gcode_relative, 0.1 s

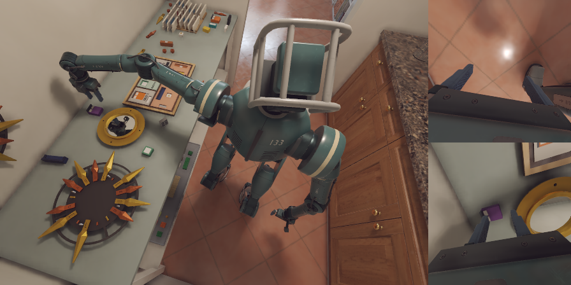R 179 -799 900, 1 0 -100, -22 97 0, 48. L 96 375 295, -1 1 -100, 0 -100 -1, 110. Base. Camera 492 2 1664, -44 -19 -88, -47 88 5

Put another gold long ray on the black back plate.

M100 (base) -11.9 -3.3 0.0
